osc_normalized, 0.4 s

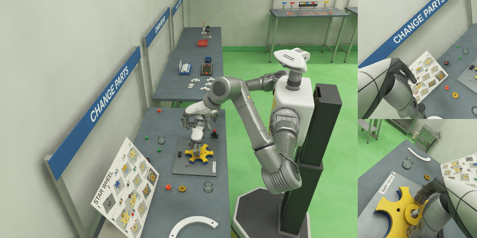R 501 175 66, 1 1 -100, -3 100 1, 62, tips 12 12 134, 25 90 136, 7 90 136, -11 44 71. L 417 508 473, 0 0 -100, -100 0 0, 33, tips 14 -17 124, 16 -84 126, 6 -47 80, -11 -44 71. Base. Camera 185 1274 1070, 30 -77 -56, -94 -34 -5

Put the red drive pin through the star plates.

[0.001, 0.000, 0.011, 0.000, 0.000, 0.000, -0.20, 0.000, 0.000, 0.000, 0.000, 0.000, 0.000, 0.000, 0.000, 0.000, 0.000, 0.000, 0.000, 0.000, 0.000, 0.000, 0.000, 0.000, 0.000, 0.38, 0.000, 0.000, 0.000, 0.000, 0.000, 0.000, 0.000, 0.000, 0.000, 0.000, 0.000, 0.000, 0.000, 0.000, 0.000]
